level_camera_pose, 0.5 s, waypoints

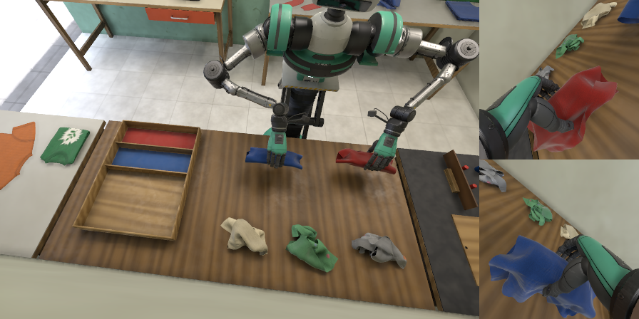R 175 821 444, 1 99 -15, -9 -15 -99, 68, tips 17 -10 123, 21 73 126, 4 73 126, -13 73 123, -28 76 109. L 574 824 447, -5 99 -9, 40 10 91, 70, tips 18 -2 125, 21 -92 128, 4 -84 127, -13 -83 121, -28 -84 109. Base. Camera 962, 1 88 48, 100 -1 0
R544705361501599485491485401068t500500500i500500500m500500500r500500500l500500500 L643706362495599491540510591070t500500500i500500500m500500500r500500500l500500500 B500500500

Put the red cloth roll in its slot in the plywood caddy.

R560704350500598480488480403053t499529503i499486497m500492498r501494499l500499500 L643704364495599491541511591056t498480500m501516496
